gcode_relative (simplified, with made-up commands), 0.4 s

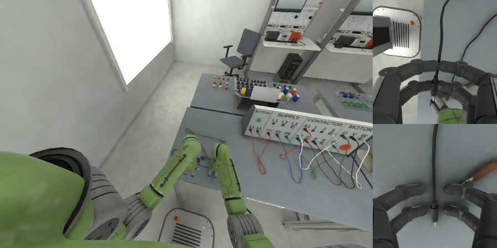R 434 -73 847, 0 0 -100, 100 -2 0, 25, tips 19 -21 130, 18 20 130, -18 20 130, -18 -20 130. L 363 65 963, 0 0 -100, 99 11 0, 0, tips 18 12 129, 18 -2 130, -18 -10 132, -18 12 132. Base. Head 14 50. Camera 106 19 1670, 62 16 -77, 25 -97 0

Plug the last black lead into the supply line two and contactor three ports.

T1 G91 G1 X0.0 Y0.0 Z0.0 A0.0 B0.0 C0.0 S10.2
T1 M100 (thumb) 0.0 6.1 0.0
T1 M100 (index) 0.0 -7.2 -0.3
T1 M100 (middle) 0.0 -4.1 -0.3
T1 M100 (ring) 0.0 4.0 -0.3
